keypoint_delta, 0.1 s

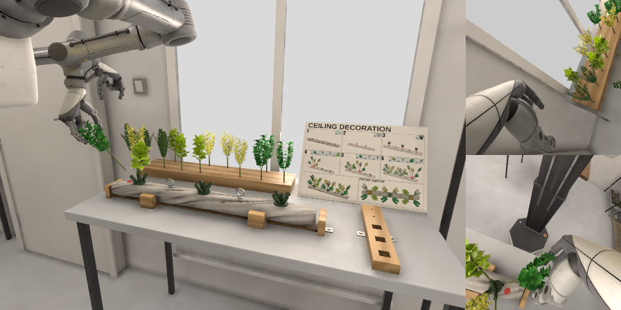R -463 178 881, 28 88 38, -44 47 -76, 34, tips 13 16 134, 17 84 135, 7 48 67, -11 46 60. L -523 79 1201, -17 97 19, -75 0 -67, 39, tips 12 -13 134, 16 -88 136, 7 -47 80, -11 -44 71. Base. Camera 397, 0 27 96, 100 0 0

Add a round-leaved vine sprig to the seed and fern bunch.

R502504502493506488506493511t498509499i500492499m500500501r500499501 L500500500496500497503500503t500500500i500500500m500500500r500500499 B500500500
